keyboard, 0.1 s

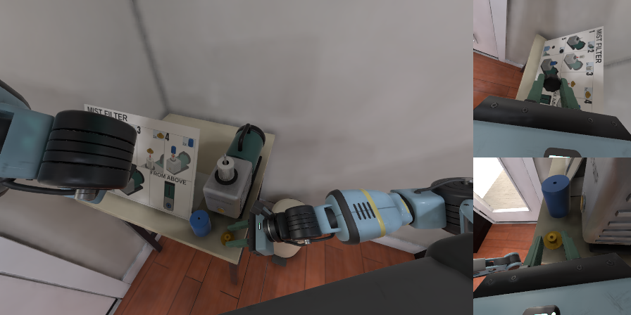R -14 521 184, -82 57 6, 7 1 100, 36. L -267 267 226, -57 67 47, 28 -38 88, 30. Base. Head -12 46. Camera 1306, 0 72 69, 100 0 0

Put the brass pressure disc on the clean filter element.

R> a3 f2 L> x10
